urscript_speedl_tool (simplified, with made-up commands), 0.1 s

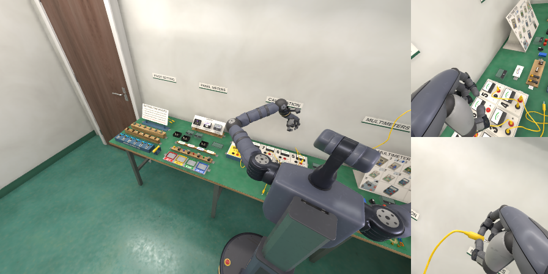R 946 364 646, -9 76 65, 17 -63 76, 0, tips 17 36 106, 19 56 107, 7 45 63, -10 43 56, -22 42 51. L 597 678 891, 15 94 -31, -89 -1 -46, 9, tips 18 -30 106, 18 -64 107, 6 -43 73, -10 -40 65, -21 -40 59. Base. Camera 1040, 2 64 77, 100 -3 0

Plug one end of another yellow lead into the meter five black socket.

right: speedl(in_tool([0.127, 0.128, 0.129, 0.00, 0.00, 0.00]), a=5)
right: rq_move(255)
right: set_thumb([0.000, 0.000, 0.000])
right: set_index([0.000, 0.000, 0.000])
right: set_middle([0.000, 0.000, 0.000])
right: set_ring([0.000, 0.000, 0.000])
right: set_little([0.000, 0.000, 0.000])
left: speedl(in_tool([0.058, -0.212, 0.034, -0.13, 0.36, 0.19]), a=5)
left: rq_move(226)
left: set_thumb([0.000, 0.000, 0.000])
left: set_index([0.000, 0.000, 0.000])
left: set_middle([0.000, 0.000, 0.000])
left: set_ring([0.000, 0.000, 0.000])
left: set_little([0.004, 0.011, 0.006])
set_base([0.000, 0.000, 0.00])
